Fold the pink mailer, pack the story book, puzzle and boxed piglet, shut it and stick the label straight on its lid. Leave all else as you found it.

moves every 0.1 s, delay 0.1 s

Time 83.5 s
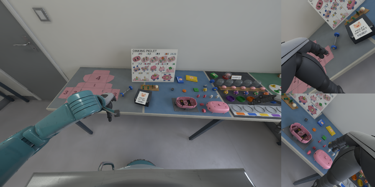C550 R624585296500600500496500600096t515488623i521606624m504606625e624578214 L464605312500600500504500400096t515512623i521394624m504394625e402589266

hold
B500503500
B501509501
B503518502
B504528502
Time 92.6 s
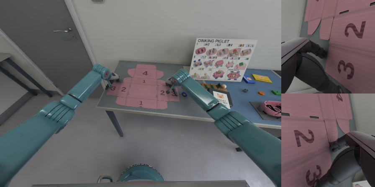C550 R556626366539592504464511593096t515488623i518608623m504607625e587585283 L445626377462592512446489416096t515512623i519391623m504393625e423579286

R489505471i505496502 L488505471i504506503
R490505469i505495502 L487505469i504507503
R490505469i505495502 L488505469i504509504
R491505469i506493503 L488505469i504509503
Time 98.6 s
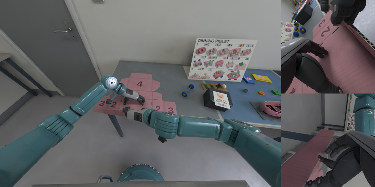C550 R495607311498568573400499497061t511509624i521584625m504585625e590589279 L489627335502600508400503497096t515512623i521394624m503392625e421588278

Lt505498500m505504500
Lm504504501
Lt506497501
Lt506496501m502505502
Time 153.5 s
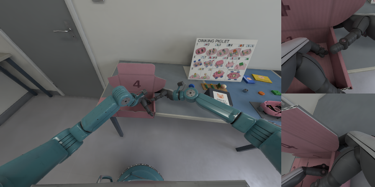C550 R515612340405517473483545588084t515497624i521597626m504594625e607581274 L515619322566570473505459409096t515510622i521394624m507392625e430599268

Rm500501500 Lm494504502
Lm494505501
R500500501 Lm494505501
Rm500501500 Lm494505501
Lt501497500m494504501
hold
Lm493504501
Rt500499500i500501500m500502500
R502500504498500501500t500498500i500502500m500503500
R505500507496499502500i500502500
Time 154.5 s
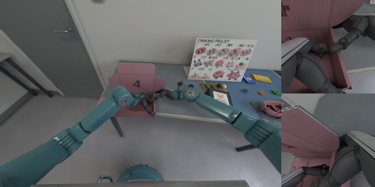C550 R515612340405517473483545588086t515496624i521597626m504597625e607581274 L515619322567569473504460409096t515509622i521394624m505394625e430599268

R513498507497499502500
R522496504
R531496502502498499500 Lt501499501
R535496501504496498500
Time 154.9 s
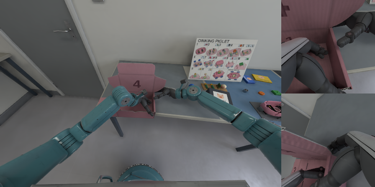C550 R520611343405514472481548586090t515495624i521599625m504599625e607581274 L515619322567569473504460409096t515509622i521394624m504394625e430599268

R539497501507493496500e511491496
R541497500509491495500e510489498 L499507497
R538495496510489495500 L498503496
R531494491511489495500 L495498494m494502501
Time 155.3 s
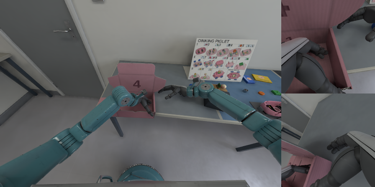C550 R537610343409522465476541588090t515495624i521599625m504599625e612577272 L515619322567569472504460409096t515510623i521394624m504394625e430599268

R522494486511489494500 L493487494t501498500
R515494481511488494500 L491475495t500503500m496499500
R512493479511488494500 L488465498t499504500m503498499
R510494479511489494500 L484462499t499504500m505497499
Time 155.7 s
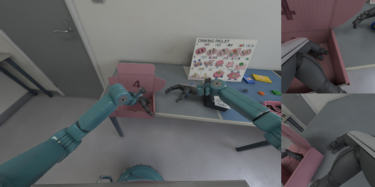C550 R548608336419537454462527588090t515495624i521599625m504599625e618573268 L512611320566569471505457410096t516510623i521394624m498396626e427597270

R506496486507493496500 L477462503m506498499
L472466506
R500500500500499500500 L480479505
L492492502
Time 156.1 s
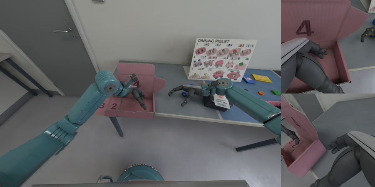C550 R551606331425545451456521587090t515495624i521599625m504599625e620572266 L502596321566569471505457410096t515512623i521394624m504394625e422592274

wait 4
R500500500
hold
R500499500
hold
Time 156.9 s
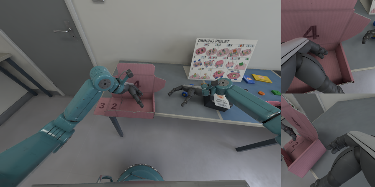C550 R551606331425545451455521587090t515495624i521599625m504599625e620572266 L501596321566569470505457410096t515512623i521394624m504394625e422592274

R500500500
hold
R497499495503497498500 L492501501503504501500t500495501i500505501m500505500
R492494485509491495500 L475501503510512503500t500490501i500510501m500511500
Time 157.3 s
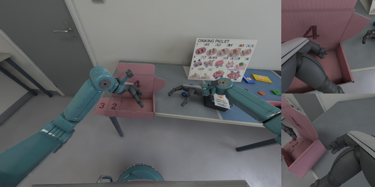C550 R551606331426545451455521587090t515495624i521599625m504599625e620572266 L501596321566569470504457410096t515512623i521394624m504394625e422592274

R487491480514486493500 L461501505516518504500t500488501i500512501m500512500
R483490484516484492500 L455501505518520505500t500487500i500512500m500512500
R480491491516484491500 L455501505518521505500t500488500i500512500m500512500
R478492496516484491500 L456501505518521505500i500506500m500507500
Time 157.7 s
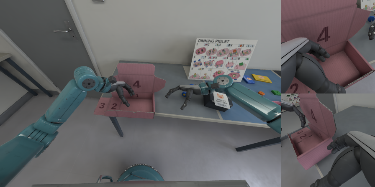C550 R546603324441562448440509580090t515495624i521599625m504599625e621569265 L484597323553580472483478404073t515497624i521409625m504409625e409589270

R477492499516484492500 L457502506518521505500t500489500i500506500m500504500
R476492501516484492500e488496521 L458503507518521505500t500498500i500501500
R475492502516484492500 L459506508518521505500t500496500i500503500m500502500
R475492502516484491500 L461509511518521505500t501482498i500512499m500508499
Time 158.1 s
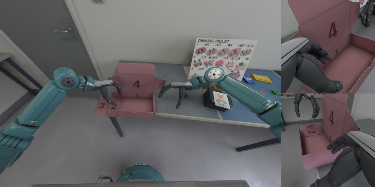C550 R536601324462580454423500564090t515495624i521599625m504599625e617568272 L465598325539590480454500411059t515489624i521416625m504414625e395584262

R476493502516484491500 L463512514518521505500t500499500i500503500m500504500
R476495503516484492500 L465515516518521505500
R477499503516484492500 L467517517519521505500
R479505503516484491500 L469518518519521505500i500498500
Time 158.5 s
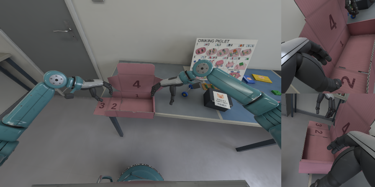C550 R526599325484594471409497541090t515495624i521599625m504599625e608566283 L447604332527596497427519435052t515486624i521419625m504419625e389581256

R481514504516485492500 L473519520518521505500t500502500
R485527505515485492500 L478519523518521506500
R489538506515485492500 L484519526519521506500
R492544507515485492500 L491519530519521505500
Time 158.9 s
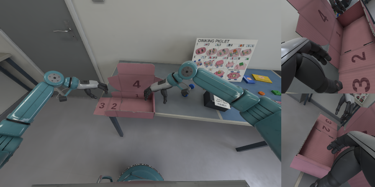C550 R520607327498599489402501522090t515495624i521599625m504599625e602568287 L438611341522597513411525462054t515488624i521419625m504419625e391581259

R494542506513487493500 L498519533519521505500
R495535504509491496500 L504519535519521506500
R497527502505496498500e495507499 L505516529515517505500
R500522501 L503509515508509503500
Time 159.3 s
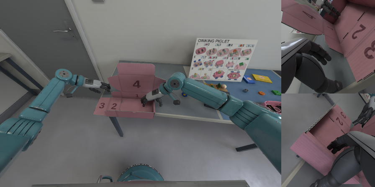C550 R518624330507600505400507506090t515495624i521599625m504599625e597573287 L437619355522592532403524497054t515488624i521418625m504419625e401581271

R500515500501500500500
hold
hold
R502512500m500502500
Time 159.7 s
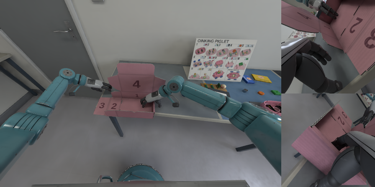C550 R517626331504600508400503505089t515495624i521598626m504598625e596575287 L437620358522591535403522503054t515488624i521418625m504419625e404579276

hold
Ri499502499m500503500
hold
R501511499i499502500m500503501
L499501502
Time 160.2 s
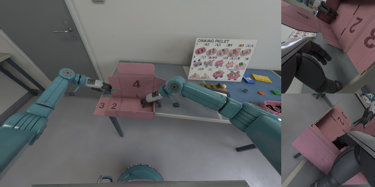C550 R517626331503600508400502505089t515495624i521599625m504598625e597575286 L437620358522591535403522503054t515488624i521418625m504419625e404579276

Rm500503501
Rm500504501
hold
hold
Ri499502499 L514502500
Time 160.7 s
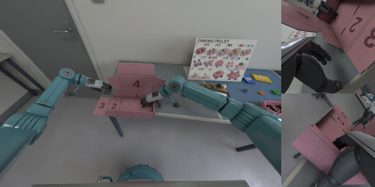C550 R517626331503600508400502505089t515495624i521599626m504598625e597575286 L437620358522591535403522503054t515488624i521418625m504419625e404579276

L526504497500499500500
Ri499502499m500505501 L520504484
L505502472499500500500
Rm499506501 L500500466498500500500
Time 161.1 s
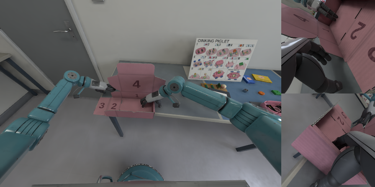C550 R517626331503600508400503505090t515495624i520601625m505598625e597575286 L444621352521591535402522502054t515488624i521418625m504419625e402584270

Ri501499500 L505501466498499500500
Rm499507501 L513501469498499499500
Rm499507501 L520501472498498499500
L527500479499497500500i501499500e495505486
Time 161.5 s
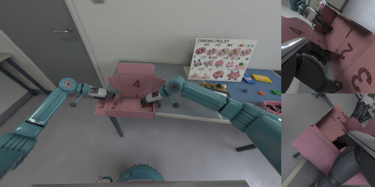C550 R517626331503600509400503505090t515495624i521600625m505598625e597575286 L450621338521592533403522499054t515488624i521419625m504419625e396588258

Ri500499501m499508501 L532500485500497500500
L535500495501496500500m500499500
Ri500498501 L536501503501495500500
Rm499508501 L533500514503494502500m500498500
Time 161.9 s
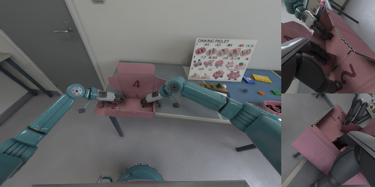C550 R517626331503600509400503505090t515495624i521600625m504598625e597575286 L462621335518592534403522494054t515488624i522418625m504419625e397590257

Ri501498500m498509501 L527500519504494503500
L516500514502496503500
L502500505
L480501497499502499500
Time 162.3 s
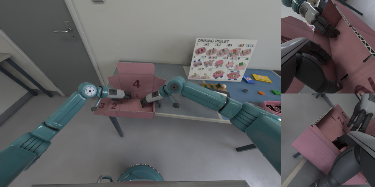C550 R517626331503600508400503505090t515495624i521600625m504598625e597575286 L471621340512591538402518488055t515488624i522418625m504418625e405592262

Ri500498500m498510501 L461501491497504498500
Ri500498501 L452500486496505498500
Ri500498501 L453500483496505499500
Ri500498501 L456500479496505499500
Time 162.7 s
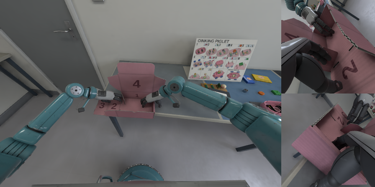C550 R517626331503600509400503505089t515495624i521599625m504598625e597575286 L456620335516592534402520492055t515488624i522418625m504418625e397589257

Rm498511501 L459499475496505499500m500501500
L462498471495505498500
L467498467495505498500
L479500462495505499500
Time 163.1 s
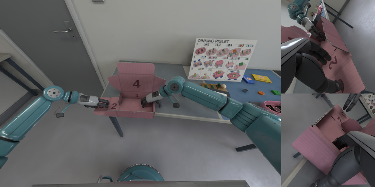C550 R517626331503600509400503505089t515495624i521598626m504598626e597575286 L438619320522594527403523499055t515488624i522418625m504418625e384582244

Ri500499500 L493501461495506499500
Rm498512500 L511502475495506498500
L523504494495506499500
Ri500500499 L520505516494506500500
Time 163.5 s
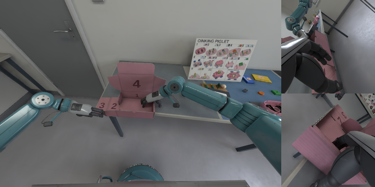C549 R517626331503600509400503505089t515495624i521598626m504598626e597575287 L441620309525595519403525506055t515488624i522418625m504418625e382581239

L511504532493506500500
Ri500501499 L511502538492506500500
Ri500502500m499511499 L519501535490507501500m500499500
L527501527490507502500
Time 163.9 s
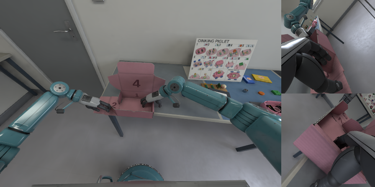C550 R517626331503600509400503505091t515495624i521599625m503602625e597575286 L447621322527596505404526512054t515488624i522418625m505419625e393584259

Rm500509500 L533501520491506502500
L536501510492507502500
Rm501507500 L536500501492509503500m499498501
Rm501506500 L534500491492511505500
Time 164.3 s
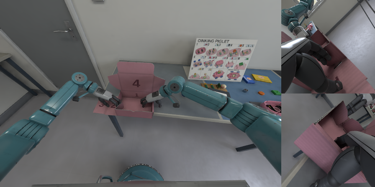C550 R518626331503600509400503505091t515495624i521599625m503602625e597575286 L461621326523597489405525520054t515488624i522419625m504418625e406584274

L530499485493510507500i499499500m500499500
Rm501505500 L518499488496506505500m500501499
hold
Ri499499501m502504501
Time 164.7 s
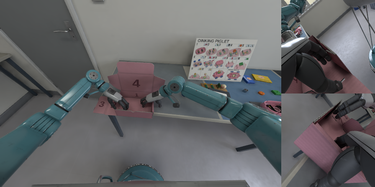C550 R517626331503600509400503506091t515495624i521600625m503602625e597575286 L469620322515597481406520528054t515488624i520419625m504418625e411583277

hold
Rm502502501 L497501502501500500500i501498500
L480501507507496498500
Rm502501501 L462500512513492496500
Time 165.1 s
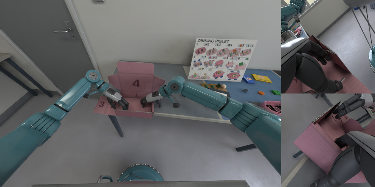C550 R517626331503600508400502506091t515495624i521599626m504603625e597575286 L466620323517597485406520526055t515488624i521418625m504418625e409583276

Ri499500499 L453499514516491495500
Rm502500500 L454499512516491494500
Ri499501499 L461501502516491494500i500501500
Rm502500500 L468503490516490495500e466501454
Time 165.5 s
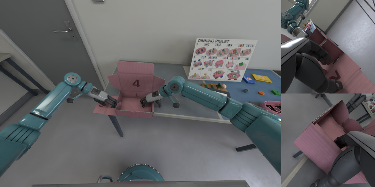C550 R517626331503600508400502506091t515495624i521599625m504602625e597575286 L450620327524597508404522519055t515488624i521417625m504418625e399584267

Ri499501500m502499501 L475504479516490495500
L479505473516491495500
Rm502498501 L482506469516491494500
Rm502497501 L484507468516491494500
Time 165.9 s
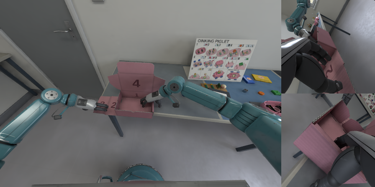C550 R517626331503600508400502506091t515495624i521599625m504602625e597575286 L440621319527590535404525511055t515488624i521418625m504418625e385584244

L485509469516491495500
Ri499502500m502496501 L485511473516491495500
L486517482516490495500
Rm502496501 L488524491516490495500
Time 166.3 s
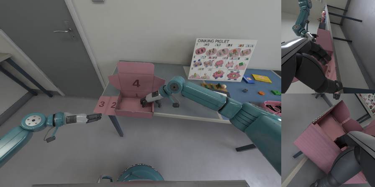C550 R517626331503600508400502505090t515495624i521598626m504601625e597575286 L433625307526574562405531504055t515488624i521418625m504418625e384584213

R502511499498500495500m502496501 L490530500515490495500
Ri500503499m502495501 L492533507515491495500
L498531515511494497500
R502511498m501495501 L503527522506496499500
